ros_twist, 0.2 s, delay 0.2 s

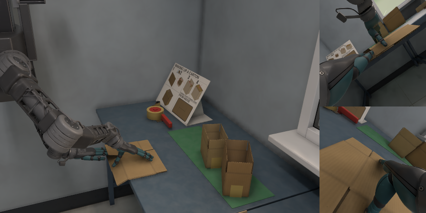R 474 -226 793, -2 0 -100, 100 -2 -2, 96, tips 12 -29 115, 27 147 92, 3 158 95, -18 147 95. L 330 -127 744, 45 -1 -89, -89 1 -45, 29, tips 55 -104 75, 27 -144 97, 4 -153 103, -17 -145 98. Base. Camera 197 -1432 1652, 31 86 -41, 94 -33 1

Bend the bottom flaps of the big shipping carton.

right_twist: {linear: {x: 0.052, y: 0.005, z: 0.013}, angular: {x: 0.00, y: 0.11, z: -0.06}}
right_gripper: {position: 0.096}
right_thumb: {thumb_x: 0.000, thumb_y: 0.000, thumb_z: 0.000}
right_index: {index_x: 0.000, index_y: 0.000, index_z: 0.000}
right_middle: {middle_x: 0.007, middle_y: -0.005, middle_z: 0.007}
right_ring: {ring_x: 0.000, ring_y: 0.000, ring_z: 0.000}
left_twist: {linear: {x: 0.056, y: 0.011, z: 0.006}, angular: {x: 0.00, y: 0.02, z: -0.04}}
left_gripper: {position: 0.029}
left_thumb: {thumb_x: 0.000, thumb_y: 0.000, thumb_z: 0.000}
left_index: {index_x: 0.000, index_y: 0.000, index_z: 0.000}
left_middle: {middle_x: 0.003, middle_y: 0.005, middle_z: 0.001}
left_ring: {ring_x: 0.000, ring_y: 0.000, ring_z: 0.000}
cmd_vel: {linear: {x: 0.000, y: 0.000}, angular: {z: 0.00}}
